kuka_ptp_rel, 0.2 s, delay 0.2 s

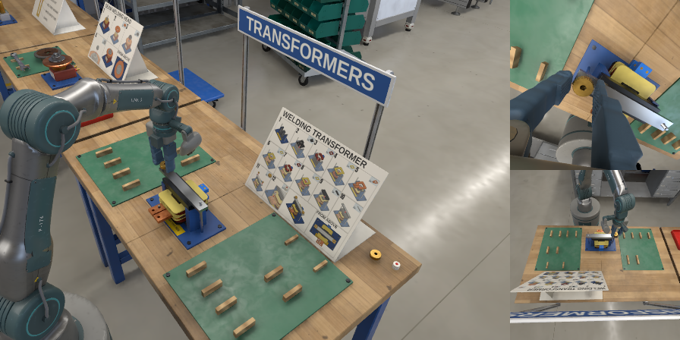R joints -28 21 93 0 66 -169, 508 256 135, 0 0 -100, 30 -96 0, 38. Torso joints 35. Base. Camera 124 -666 929, 48 61 -63, 81 -59 4

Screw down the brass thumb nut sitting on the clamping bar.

PTP_REL {A1 -0.46, A2 -0.81, A3 1.34, A4 -0.37, A5 -1.05, A6 16.64}
GRIP(24.6)
